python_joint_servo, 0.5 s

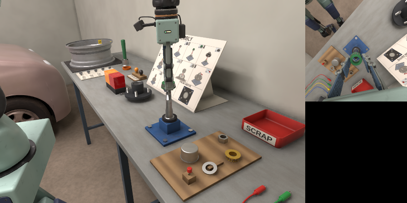R joints -28 19 -6 100 2 62 33, 464 186 190, 0 0 -100, 20 98 0, 45. Torso joints 352. Camera 301 -425 415, 16 89 -42, 98 -20 -6
arm.servo_j([-0.491, 0.329, -0.103, 1.738, 0.034, 1.079, 0.583])
arm.gripper.move(0.045)
torso.move(0.352)

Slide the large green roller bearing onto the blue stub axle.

arm.servo_j([-0.495, 0.384, -0.109, 1.798, 0.046, 0.963, 0.573])
arm.gripper.move(0.035)
